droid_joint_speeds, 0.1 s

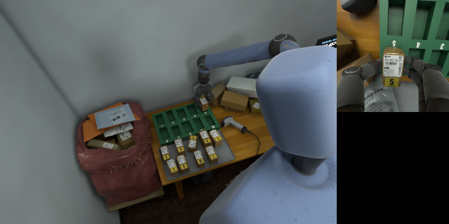R joints 82 39 -109 77 -65 -1 53, 849 -356 862, 0 -1 -100, 24 97 -1, 42, tips 0 -33 176, 15 32 178, -15 32 178. Torso joints 879. Base. Camera 11 277 2034, 59 -24 -77, -50 -86 -11

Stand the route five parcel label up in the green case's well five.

[-0.03, -0.03, 0.00, -0.07, 0.02, 0.01, -0.03, 0.82, 0.000, 0.000, 0.000, 0.000, 0.000, 0.000, 0.000, 0.000, 0.000, 0.000, 0.000, 0.000, 0.00]
